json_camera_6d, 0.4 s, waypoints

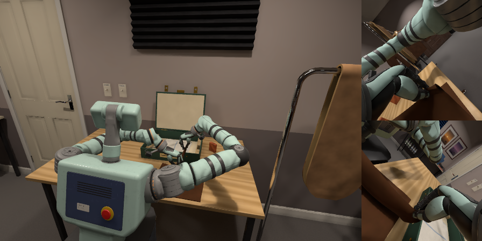R 19 162 1046, -11 91 40, -97 -19 16, 0, tips 13 29 106, 19 41 105, 4 42 106. L -17 232 866, 23 93 28, -96 17 21, 0, tips 11 -30 105, 18 -42 105, 2 -42 105. Base. Camera 703, 1 -93 -37
{"right": {"position": [0.019, 0.162, 1.046], "rotation": [-0.227, 0.369, -0.901, -0.967, -0.192, 0.165], "gripper": 0.000, "thumb": [0.013, 0.029, 0.106], "index": [0.019, 0.041, 0.105], "middle": [0.004, 0.042, 0.106]}, "left": {"position": [-0.017, 0.232, 0.866], "rotation": [-0.150, 0.318, -0.936, -0.962, 0.170, 0.212], "gripper": 0.000, "thumb": [0.011, -0.030, 0.105], "index": [0.018, -0.042, 0.105], "middle": [0.002, -0.042, 0.105]}, "base": [0.000, 0.000, 0.000]}

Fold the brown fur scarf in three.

{"right": {"position": [0.073, 0.220, 1.058], "rotation": [-0.226, 0.370, -0.901, -0.971, -0.161, 0.177], "gripper": 0.000, "thumb": [0.015, 0.054, 0.095], "index": [0.015, 0.026, 0.098], "middle": [0.004, 0.033, 0.102]}, "left": {"position": [0.037, 0.290, 0.877], "rotation": [-0.148, 0.322, -0.935, -0.947, 0.227, 0.228], "gripper": 0.000, "thumb": [0.015, -0.055, 0.095], "index": [0.016, -0.027, 0.098], "middle": [0.004, -0.036, 0.101]}, "base": [0.000, 0.000, 0.000]}
